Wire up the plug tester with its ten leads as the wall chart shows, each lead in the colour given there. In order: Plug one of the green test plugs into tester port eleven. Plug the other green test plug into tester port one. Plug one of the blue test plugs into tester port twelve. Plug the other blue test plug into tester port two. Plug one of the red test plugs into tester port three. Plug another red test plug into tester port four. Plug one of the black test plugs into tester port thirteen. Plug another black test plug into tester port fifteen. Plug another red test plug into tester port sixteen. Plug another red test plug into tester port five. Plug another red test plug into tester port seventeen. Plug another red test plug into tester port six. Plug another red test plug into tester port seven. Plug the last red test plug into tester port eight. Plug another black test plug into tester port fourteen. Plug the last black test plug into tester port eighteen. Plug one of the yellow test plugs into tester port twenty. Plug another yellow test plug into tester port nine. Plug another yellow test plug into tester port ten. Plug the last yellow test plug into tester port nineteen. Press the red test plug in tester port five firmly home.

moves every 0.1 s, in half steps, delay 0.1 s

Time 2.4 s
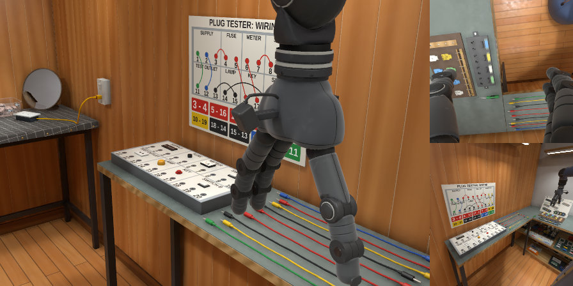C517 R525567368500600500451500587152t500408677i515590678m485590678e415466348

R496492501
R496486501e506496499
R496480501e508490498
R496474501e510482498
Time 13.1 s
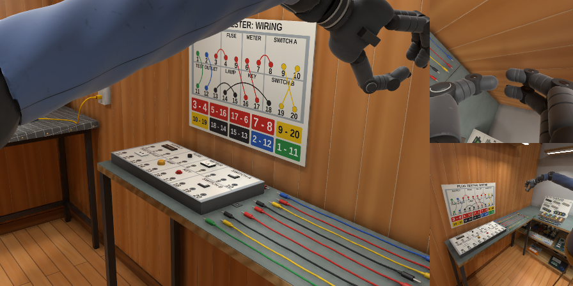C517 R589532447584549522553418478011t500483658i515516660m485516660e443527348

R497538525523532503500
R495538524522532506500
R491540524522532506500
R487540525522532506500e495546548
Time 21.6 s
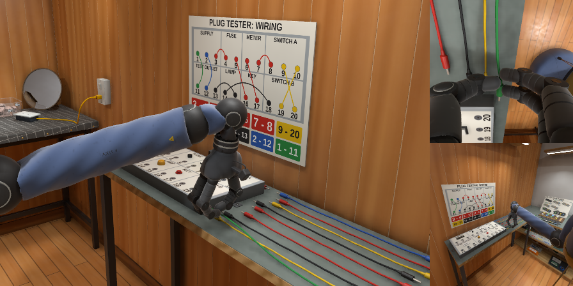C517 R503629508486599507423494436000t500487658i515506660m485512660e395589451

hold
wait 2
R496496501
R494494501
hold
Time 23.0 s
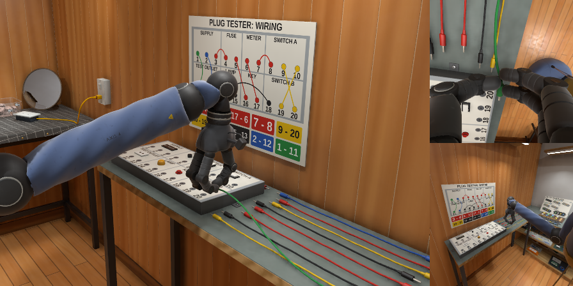C517 R501613522499600493441494419000t500488658i515505660m485512660e403587448

R499450598482448471500i500496498e558474494
R501452598485448468500e555474497
R503456595489448467500
R501456596493448467500
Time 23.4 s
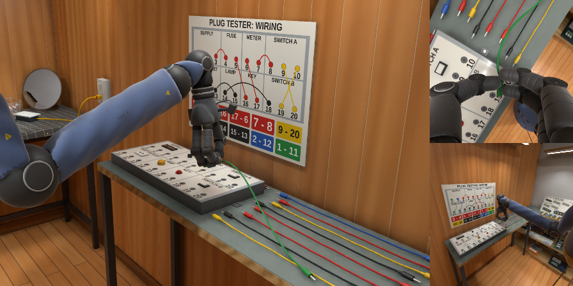C517 R503604541526595486474493404000t500488658i515505660m485512660e416581446

R501458594497450466500
R499458594499450465500
R495460595503450467500
R488460594506450468500
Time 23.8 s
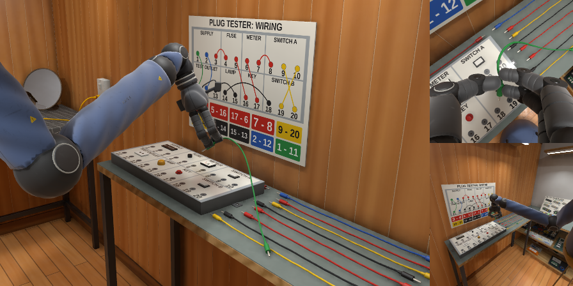C517 R504597558549587496503493400000t500488658i515505660m485512660e428574442

R478460594510448467500
R472458591512450467500
R459460590514450469500
R448462588517450472500e553456471
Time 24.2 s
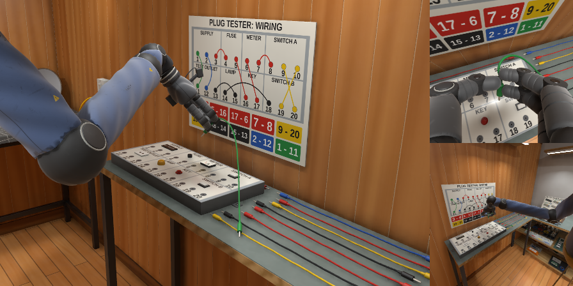C517 R499589578566572521536494407000t500488658i515505660m485512660e443563436

R433464583517452474500e548458474
R422464579519454474500e555448479
R412466571522454475500e558442482
R406470562522456479500e546450487
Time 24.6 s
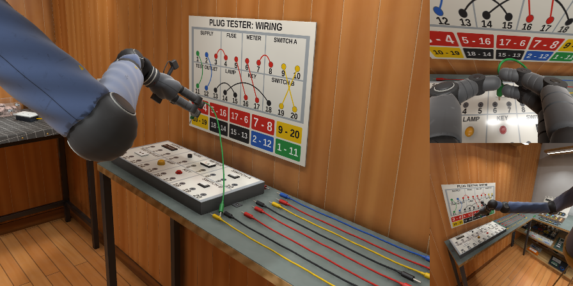C517 R482582596565553554566495425000t500488658i515505660m485512660e457550433

R400476553521460483500e529464492
R397478547522462485500e516478499
R395482544522466485500e505494503
R392486540520468488500e498504509
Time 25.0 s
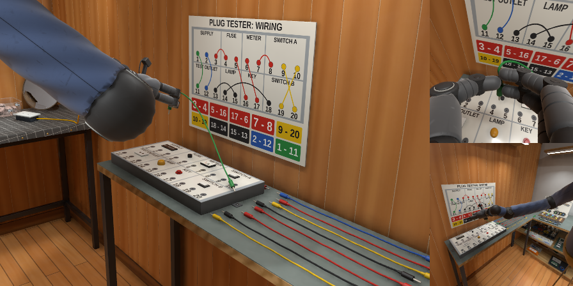C517 R460578606554538575582496443000t500488658i515505660m485512660e461545434

R389490537518470490500e490512512
R390500530518474490500e482520514
R390516520517476493500e475528509
R395530507515480493500e472534502
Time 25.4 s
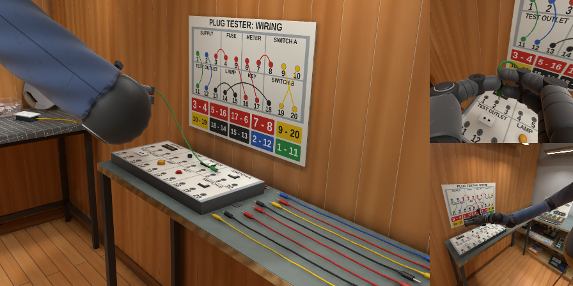C517 R440579612542527587590497457000t500488658i515505660m485512660e457549437

R409554486513482495500e468536484
R424572468511484496500e469534469
R437586462509486496500e469534466
R449594469510488498500e468534474
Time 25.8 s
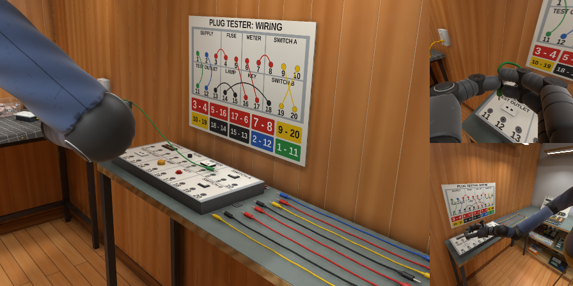C517 R424593607532520593595497468000t500488658i515505660m485512660e451557433

R471600496508490498500t500503498i500498499m500496498e469530498
R489598525506492499500t500503499e470526524
R507572556e477518547
R514544569500498500500t500504498e483510558
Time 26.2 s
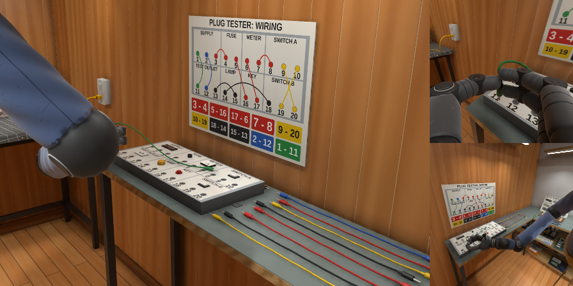C517 R421614613527514595596498473000t500487659i515505660m485511660e444563437

R515516562t500505497i500497498m500496498e492500553
R511504545m500495498
R505498524t500506496i500496497
Rt500505497i500496498
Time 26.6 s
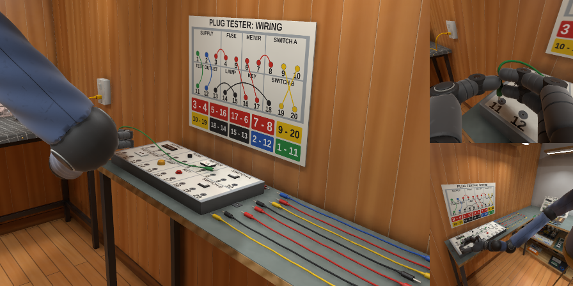C517 R424615621527515595596498473000t500488659i515505660m485512661e442563445

Rt500503498i500498499m500496498
Rm500497498
R498498502
hold
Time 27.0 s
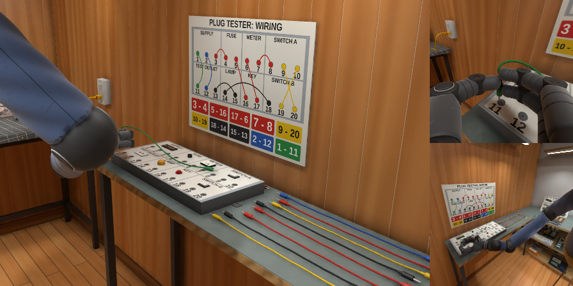C517 R424615621527515595596498473000t500487659i515505660m485511660e442563445

hold
R500502502498500498500
R503508504
R503510504498500498500
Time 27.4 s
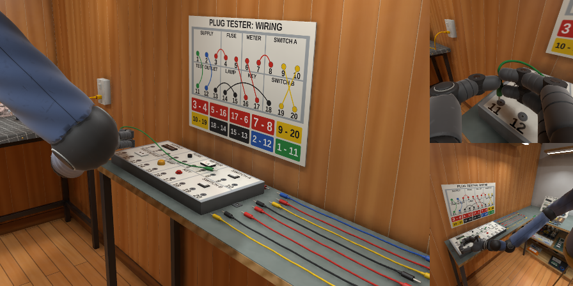C517 R424616621527516595596497473000t500487659i515505660m485512660e442563446

R503510504
R501508504498500500500
R501506506
R499504506
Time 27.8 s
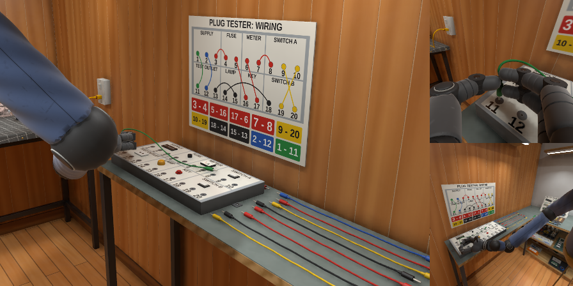C517 R425618622527517595596497473000t500487659i515505660m485512660e442563446

R499506504
R498506502
R498506500
R498504500e501498506
